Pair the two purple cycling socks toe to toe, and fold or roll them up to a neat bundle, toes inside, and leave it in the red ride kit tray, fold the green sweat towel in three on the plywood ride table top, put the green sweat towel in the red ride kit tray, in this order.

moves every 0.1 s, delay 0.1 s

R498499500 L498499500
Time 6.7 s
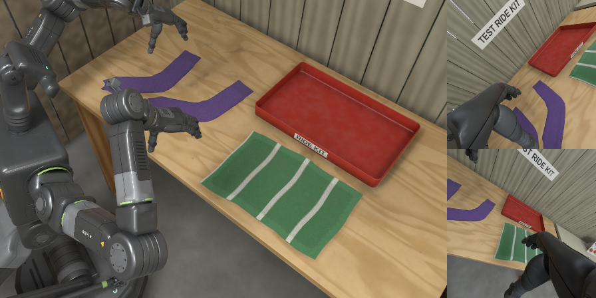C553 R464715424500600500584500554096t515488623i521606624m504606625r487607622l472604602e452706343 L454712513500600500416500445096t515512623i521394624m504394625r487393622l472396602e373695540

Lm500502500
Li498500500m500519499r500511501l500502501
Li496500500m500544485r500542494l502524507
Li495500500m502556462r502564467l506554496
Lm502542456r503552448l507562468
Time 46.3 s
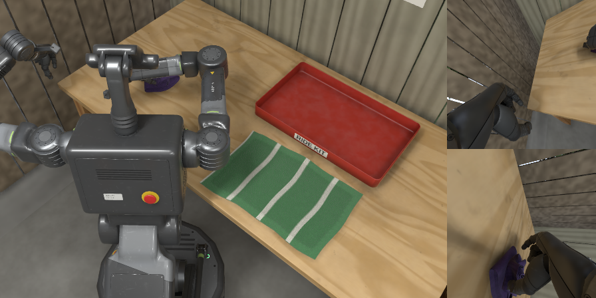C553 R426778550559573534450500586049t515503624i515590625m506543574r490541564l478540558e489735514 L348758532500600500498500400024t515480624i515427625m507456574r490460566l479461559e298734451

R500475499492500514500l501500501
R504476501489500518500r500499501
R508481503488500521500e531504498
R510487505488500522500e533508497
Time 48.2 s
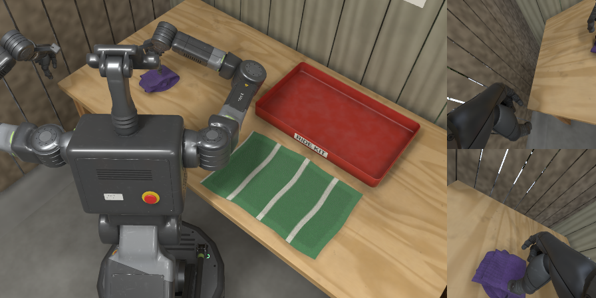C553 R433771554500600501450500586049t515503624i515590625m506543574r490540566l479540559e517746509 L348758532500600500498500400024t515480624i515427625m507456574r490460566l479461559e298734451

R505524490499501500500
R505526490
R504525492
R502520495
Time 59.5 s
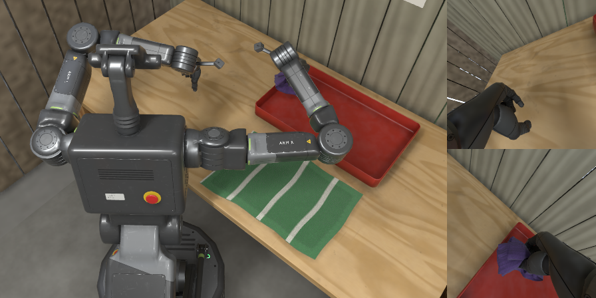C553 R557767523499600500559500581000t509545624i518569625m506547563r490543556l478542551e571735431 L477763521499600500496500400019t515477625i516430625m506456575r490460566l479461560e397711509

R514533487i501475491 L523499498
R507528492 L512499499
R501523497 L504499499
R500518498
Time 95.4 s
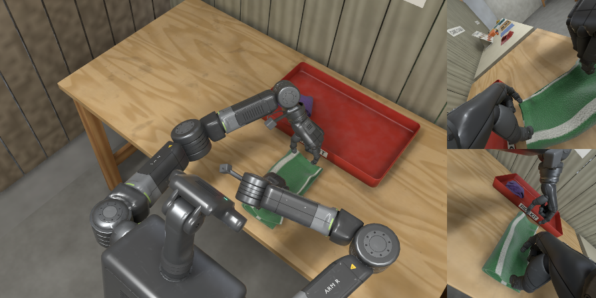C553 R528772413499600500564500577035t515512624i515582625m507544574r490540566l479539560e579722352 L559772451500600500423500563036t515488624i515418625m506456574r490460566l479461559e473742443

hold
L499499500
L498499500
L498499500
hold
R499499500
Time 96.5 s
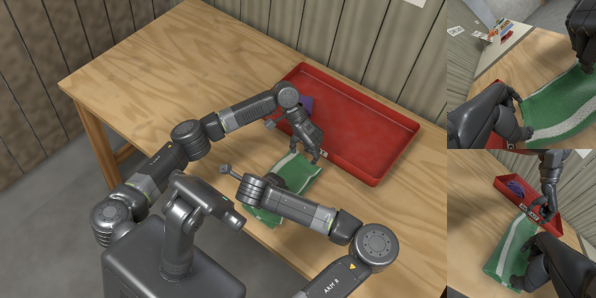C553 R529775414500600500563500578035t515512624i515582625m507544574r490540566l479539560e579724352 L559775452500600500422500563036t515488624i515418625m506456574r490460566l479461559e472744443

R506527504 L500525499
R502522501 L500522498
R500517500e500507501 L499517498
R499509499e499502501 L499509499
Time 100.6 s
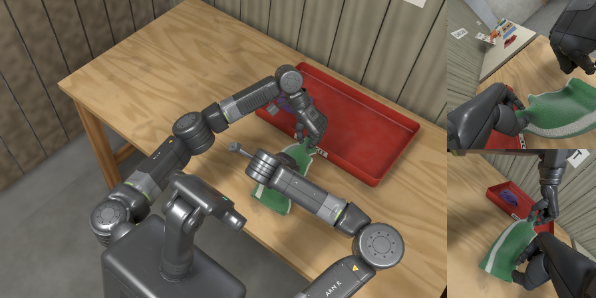C553 R534756420500600500563500578007t515523624i518546624m506544574r490540566l479539560e578714349 L559756451500600500422500563003t515468624i516445625m507456566r490460558l479460553e475732442

Rt500507500 L499500499l500499499
Rt500508500 Lm500499498r499499499l500499499
R500500499t499508500i498510502 L499500499
R501504501t500501500i498517502 L501504502r500499499l500499499
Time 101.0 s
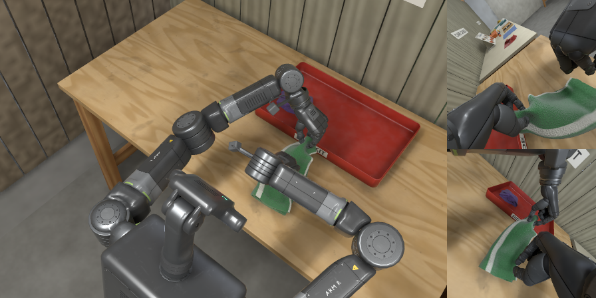C553 R534756420500600500563500578000t515532625i517547624m506544574r490540566l479539560e578714349 L559756451500600500422500563004t515468624i516445625m507455563r490459557l478459551e475732442

R502510503t500492500i498521502 L504509505r500498499
R503513505t500485500i499517500 L506513506
R503514504t500482500i499520499 L506514506
R503512504i499516499 L505513506
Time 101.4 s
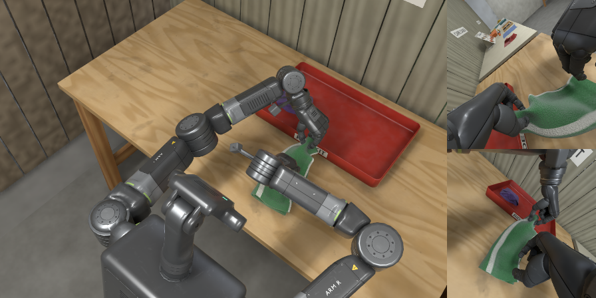C553 R535761422500600500563500578022t515520625i515570626m506544574r490540566l479539560e578717350 L561761454499600500422500563004t515468624i516445625m507455563r490457556l478458551e478732439

R503512503t500492500 L504512506
R502512503e501506501 L504512505
R502512503e501505501 L504512505
R502512503e501506501 L503513504
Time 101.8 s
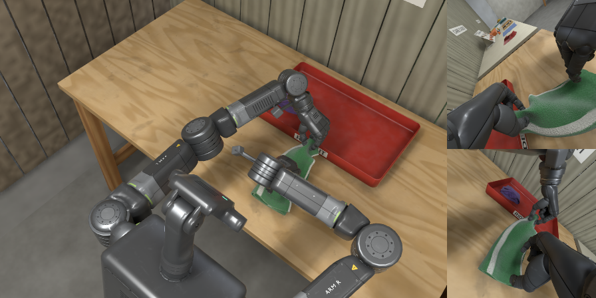C553 R536766423500600500563500578035t515512625i515581625m506544574r490540566l479539560e579720350 L564766457499600500422500563004t515468624i516445625m507455563r490457556l478458551e483732436

R502512502e501507501 L502512504
R502512502 L502512503
R501511501 L502511502e518491479
R500506501 L500507500e513494485
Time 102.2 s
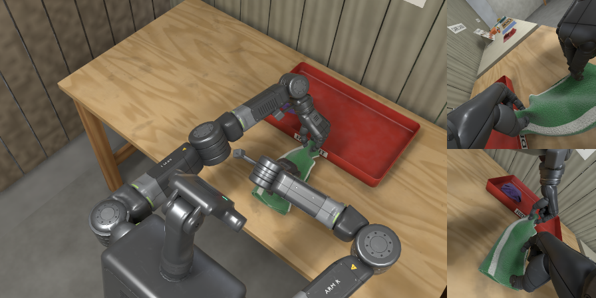C553 R537771424500600500563500578035t515512625i515581625m506544574r490540566l479539560e579722351 L565772458499600500422500563004t515468624i516445625m507455563r490457556l478458551e489731430

R500502500 L498501500501500499500e506498493
hold
L497499498
hold
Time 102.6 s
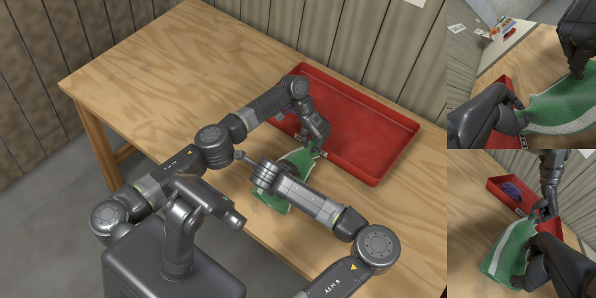C553 R537772425500600500563500578035t515512625i515581625m506544574r490540566l479539560e579722351 L565772459500600500422500563004t515468624i516445625m507455563r490457556l478458551e490730428

hold
R499500500
R498509501
R497520503501501500500
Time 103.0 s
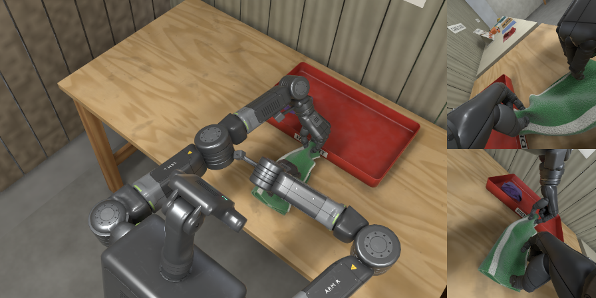C553 R537773425500600500563500578035t515512625i515581625m506544574r490540566l479539560e579723351 L566772459500600500422500563004t515468624i516445625m507455563r490457556l478458551e490730428

R497526503
R497526502
R498522501
R498517500500500500500
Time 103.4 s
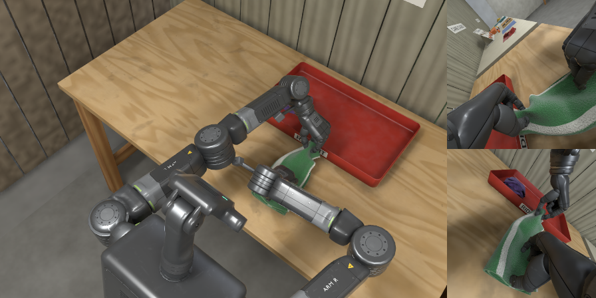C553 R536783426500600501564500577035t515512625i515581625m506544574r490540566l479539560e579729353 L566772459500600500422500563004t515468624i516445625m507455563r490457556l478458551e490730428

R499509499
hold
hold
Rt501500500i501500501
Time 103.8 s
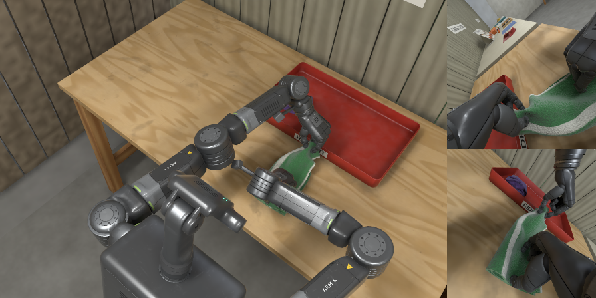C553 R536785426500600501564499577035t514512625i514582625m506544574r490540566l479539560e579730353 L565772459500600500422500563004t515468624i516445625m507455563r490457556l478458551e490730428

hold
Rt501502500i501499501
R500504500t501505500i501495500
R501504501
R501504502
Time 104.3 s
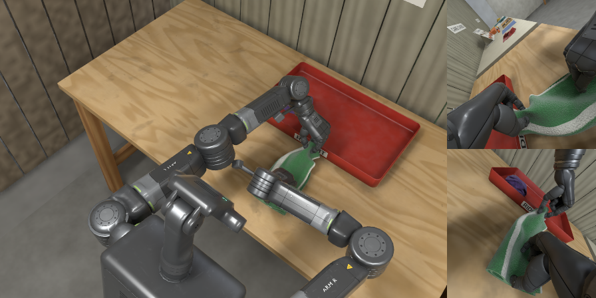C553 R537785426500600501564499577034t515513624i515579626m506544574r490540566l479539560e579730353 L565772459500600500422500563004t515468624i516445625m507455563r490457556l478458551e490730428

R501504502i500495500
R501504502i500495500e499499501
R501504502t501500500i500495500 Le499501502
R501503501i501495500
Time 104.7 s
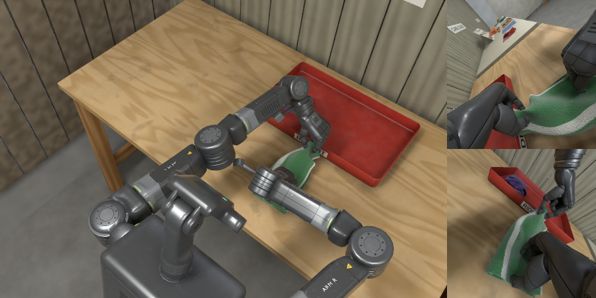C553 R538785428500600501564499577032t515513624i514575625m507544574r490540566l479539560e579730353 L565772459500600500422500563004t515468624i516445625m507455563r490457556l478458551e490730427

R502504502i500495500
R502504502i500495500
R501504502t500502500i500495500
R501503501t500502500i500495500
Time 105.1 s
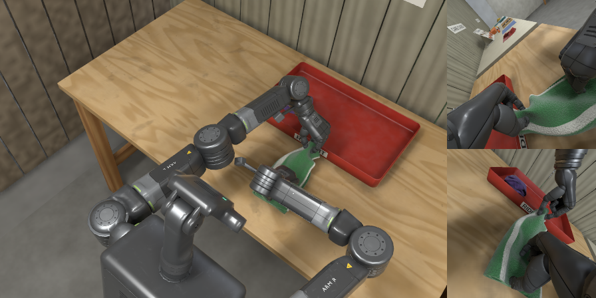C553 R538785429500600501564499577032t515510624i514569625m507544574r490540566l479539560e579730353 L565772459500600500422500563004t515468624i516445625m507455563r490457556l478458551e490730428

R501503502i500495500
R502504502i501495500
R501504502i501495500
R501503502i501495500
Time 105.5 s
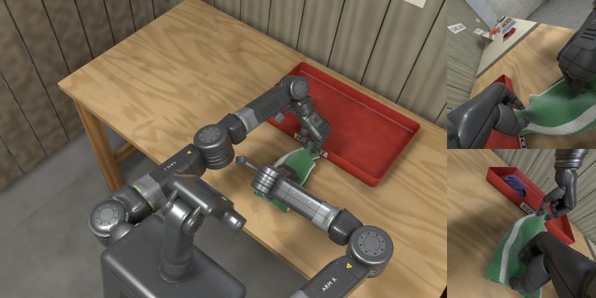C553 R539785430500600501564499577031t515509624i515565625m507544574r490540566l479539560e579730353 L565772459500600500422500563004t515468624i516445625m507455563r490457556l478458551e490730428

R501504502i500495500
Ri500495500
Ri501496500
Ri501495500
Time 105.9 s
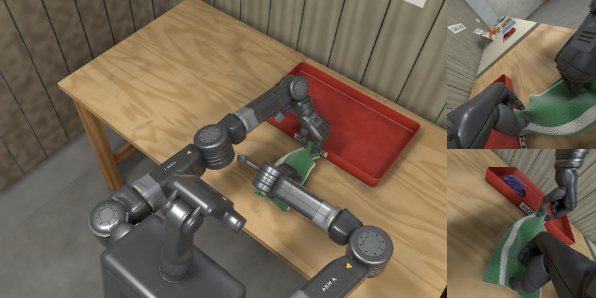C553 R540785430500600501564499577029t514508624i516560626m507544574r490540566l479539560e579730353 L565772459500600500422500563004t515468624i516445625m507455563r490457556l478458551e490730428

R499503499i501494500
R499498499i501494500
R499490499i501493499 L498497498
R499483499t501513499i502489496m500500499r500500499l500500499 L497495498e497501506
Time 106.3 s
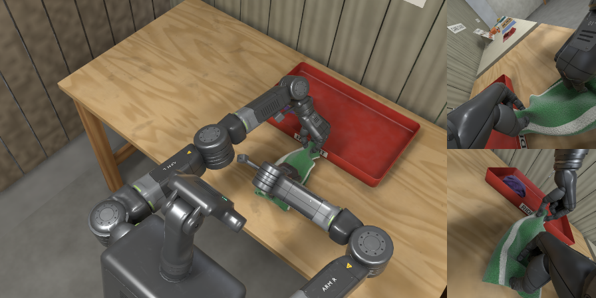C553 R540784430500600500564500577026t515509624i516556626m507544574r490540566l479539560e579730353 L565772459500600500422500563004t515468624i516445625m507455563r490457556l478458551e490730428

R499476499t502525497i504479491m500500497r500500497l500500498 L497493497500500500500e494501507
R499470499t503534492i506472485l500500497 L496494497
R498465499t502530492i505476487m500500497r500500497 L497497497
R499471499i505478488m500500497r500500497l501500497
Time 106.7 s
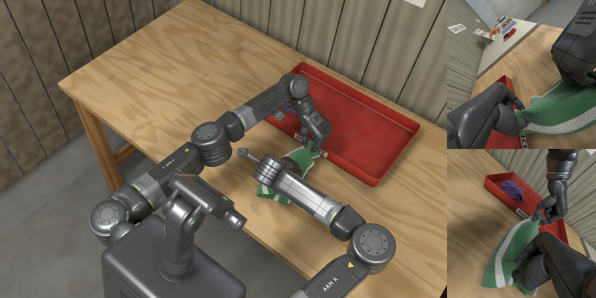C553 R540773430500600501564500577006t515523624i518542622m507544571r490540563l479539557e578724353 L565770459500600500422500563004t515468624i516445625m507455563r490457556l478458551e488730431

R499485499t503529491i505478487m500500497r500500497
Rt504530490i505477485m500500497r500500497l501501498e499496500
Rt504534489i505477485m500500497r500500497l500500498
Rm500500497l500500498
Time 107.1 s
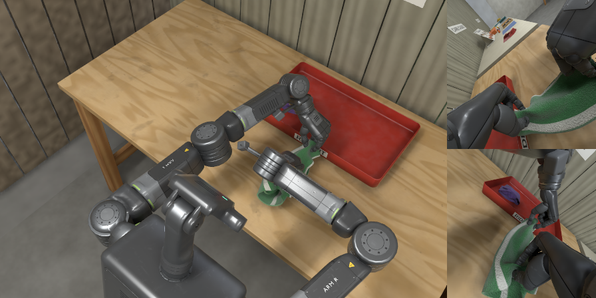C553 R540769430500600500564500577005t514523624i518542622m507544568r490540560l479540555e578722353 L565771459500600500422500563004t515468624i516445625m507455563r490457556l478458551e488730430

Rm500500497r500501497l500500498
Rt504534488i505476484m500500497l500501498
hold
R497495497m500501498r499501499l500501499 L496494496
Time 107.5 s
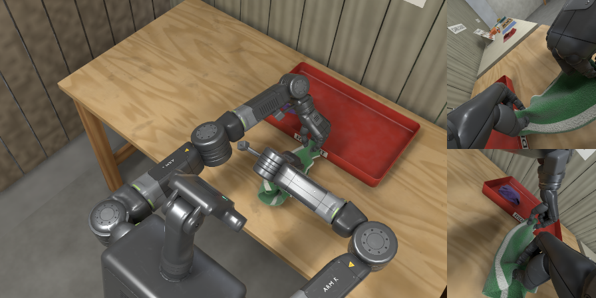C553 R540769430500600500564500577004t514524624i518543623m507544564r491541557l479540552e578722352 L565770459500600500422500563004t515468624i516445625m507455563r490457556l478458551e488730430

R494489493l500501499 L493488493
R490483489r499501499 L489482490
R488481487r500502499l500501499 L488480488
R488480487 L488478487
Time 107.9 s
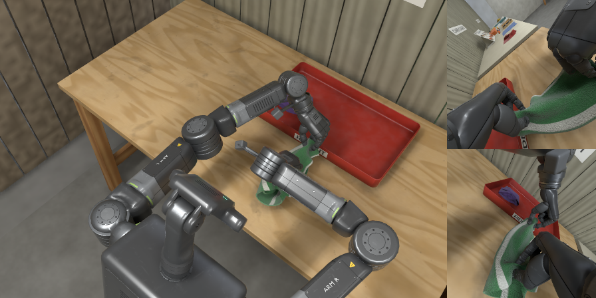C553 R537764427500600501564499577005t514525624i518543623m507545563r490542556l478541551e578719352 L562765456500600500422500563004t515468624i516445625m507455563r490457556l478458551e479731439

R489480487499500500500 L489478487
R489481488 L490479489
R489483488 L491481490e491491505
R493487492 L494486493
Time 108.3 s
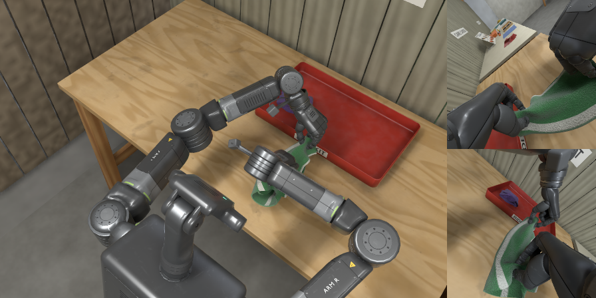C553 R533757422500600500564500577005t514525624i518543623m507545563r490543556l478542551e576715351 L559757452500600500422500563004t515468624i516445625m507455563r490457556l478458551e473729443

hold
R499498498 L499498498
hold
hold
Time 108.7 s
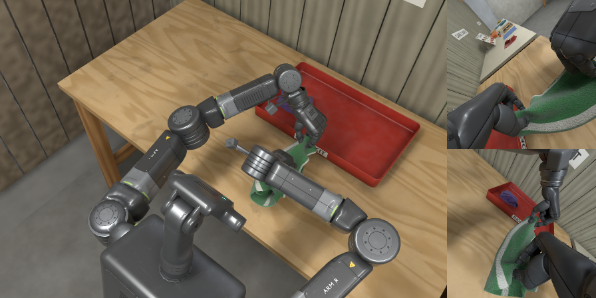C553 R532756421500600500564500577005t514525624i518543623m507545563r490543556l478542551e576714351 L558755451500600500422500563004t515468624i516445625m507455563r490457556l478458551e472728443

hold
hold
hold
L499499498
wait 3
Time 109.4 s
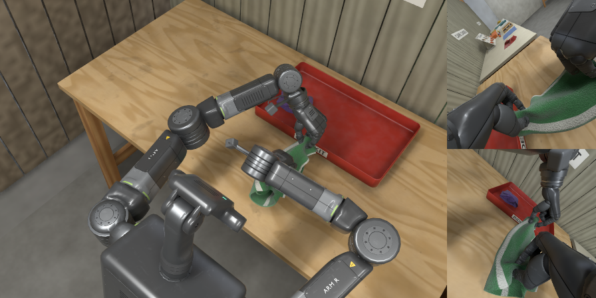C553 R532755421500600500564500577005t514525624i518543623m507545563r490543556l478542551e576714351 L558755451500600500422500563004t515468624i516445625m507455563r490457556l478458551e472728443

hold
B502500500
B510500500
B521500500
B532499500
B542499499
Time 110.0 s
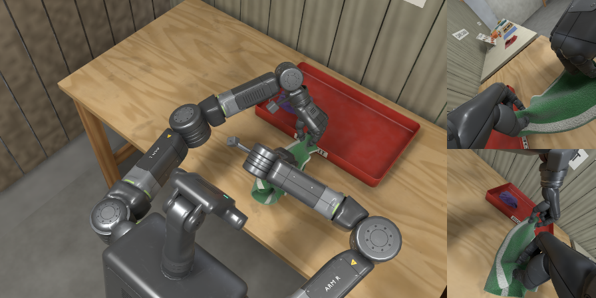C553 R535755425500600500564500577005t514525624i518543623m507545563r490543556l478542551e581714357 L561755455500600500422500563004t515468624i516445625m507455563r490457556l478458551e478728449

B549499499
B551499499
B551499500
R497497497 B549500500
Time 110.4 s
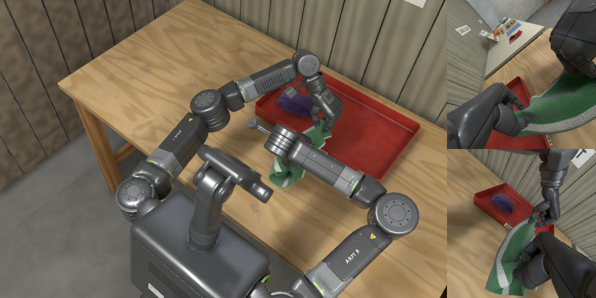C553 R550756442500600500564500577005t514525624i518543623m507545563r490543556l478542551e595714373 L576756471500600500422500563004t515468624i516445625m507455563r490457556l478458551e492728465

B545500499
B536499499
L498498498 B526499500
B515500500
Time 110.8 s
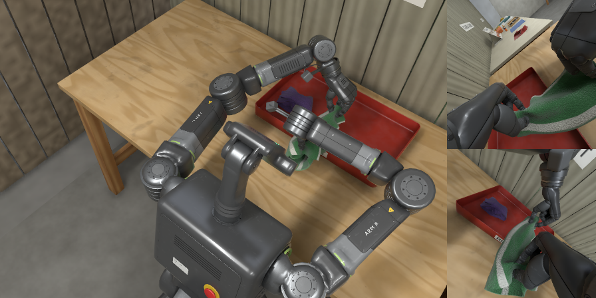C553 R561756455500600500564500577005t514525624i518543623m507545563r490543556l478542551e606713385 L588756485500600500422500563004t515468624i516445625m507455563r490457556l478458551e502728478

hold
hold
hold
hold
